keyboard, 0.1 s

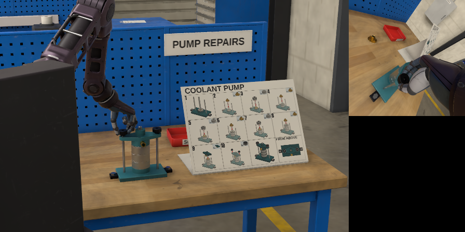R -165 554 1629, 0 100 0, 84 0 54, 23, tips 13 20 104, 20 55 105, 5 54 104, -8 34 51, -17 33 46. Base. Camera 712, 0 30 96, 100 0 0

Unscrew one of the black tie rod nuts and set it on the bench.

> q12 x15 thumb 0 1 -1 ring 0 0 -1 little 0 0 -1
